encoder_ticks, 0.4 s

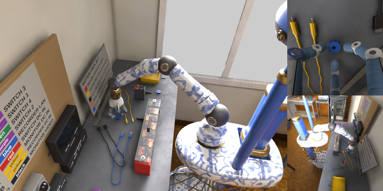R joints 30 56 26 76 -27 55 8, 605 -145 44, -1 -1 -100, 99 -10 -1, 39, tips 0 -28 147, 24 14 146, -24 14 146. Torso joints 556. Base. Camera 304 771 1075, 11 -73 -67, -99 -16 2
2387,2685,2341,2909,1742,2672,2134,39,0,-28,147,24,14,146,-24,14,146,556,0,0,2048

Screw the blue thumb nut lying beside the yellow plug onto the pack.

2382,2709,2328,2918,1735,2633,2141,39,0,-28,146,24,14,146,-24,14,146,556,0,0,2048
